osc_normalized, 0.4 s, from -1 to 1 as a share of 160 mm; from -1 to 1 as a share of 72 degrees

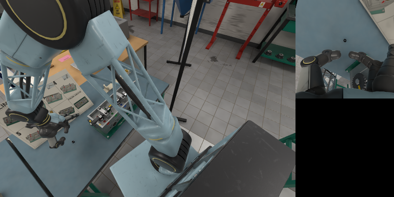R 479 360 108, -1 0 -100, 80 -60 0, 20, tips 0 -23 157, 30 124 157, 0 21 160, -30 125 157. Base. Camera -1 158 780, 48 -37 -79, -61 -79 0

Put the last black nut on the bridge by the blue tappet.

[-0.001, 0.001, -0.313, 0.007, 0.001, 0.156, 0.73, 0.000, 0.000, 0.000, 0.000, 0.000, 0.000, 0.000, 0.000, 0.000, 0.000, 0.000, 0.000, 0.000, 0.000, 0.000]
